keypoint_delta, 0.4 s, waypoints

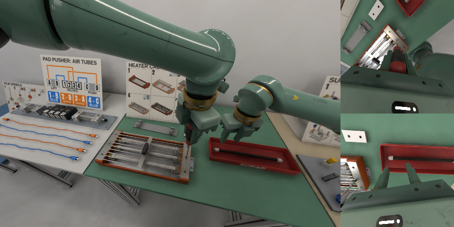R 229 371 254, -1 100 0, 100 1 8, 46. L 61 276 204, 0 100 0, 37 0 -93, 29. Base. Head -8 43. Camera 471, 0 68 73, 100 0 0

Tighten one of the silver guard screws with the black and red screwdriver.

R500500500 L500500500503500541500500459 B500500500 E501500
